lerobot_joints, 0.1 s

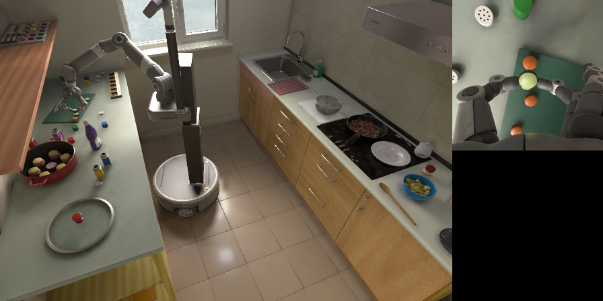R joints 42 56 58 86 -50 63 -14, 710 12 61, 11 31 -95, 96 21 18, 32, tips 0 -28 157, 30 109 168, 0 27 160, -30 109 169. Torso joints 801. Base. Camera -294 1589 1122, -3 -73 -68, -100 4 0
{"j1.pos": 42.3, "j2.pos": 55.9, "j3.pos": 57.8, "j4.pos": 85.6, "j5.pos": -50.3, "j6.pos": 63.3, "j7.pos": -14.4, "grip.pos": 21, "thumb_x.pos": 0.0, "thumb_y.pos": -28.3, "thumb_z.pos": 157.3, "index_x.pos": 30.3, "index_y.pos": 109.4, "index_z.pos": 168.3, "middle_x.pos": 0.0, "middle_y.pos": 27.2, "middle_z.pos": 159.9, "ring_x.pos": -30.3, "ring_y.pos": 108.9, "ring_z.pos": 168.7, "t1.pos": 801.3, "forward.pos": 0.0, "left.pos": 0.0, "turn_left.pos": 0.0}

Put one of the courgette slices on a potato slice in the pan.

{"j1.pos": 44.2, "j2.pos": 55.6, "j3.pos": 62.8, "j4.pos": 90.8, "j5.pos": -48.7, "j6.pos": 59.7, "j7.pos": -15.4, "grip.pos": 11, "thumb_x.pos": 0.0, "thumb_y.pos": -26.7, "thumb_z.pos": 156.7, "index_x.pos": 30.3, "index_y.pos": 107.4, "index_z.pos": 169.3, "middle_x.pos": 0.0, "middle_y.pos": 23.2, "middle_z.pos": 158.9, "ring_x.pos": -30.3, "ring_y.pos": 107.9, "ring_z.pos": 169.7, "t1.pos": 800.0, "forward.pos": 0.0, "left.pos": 0.0, "turn_left.pos": 0.0}
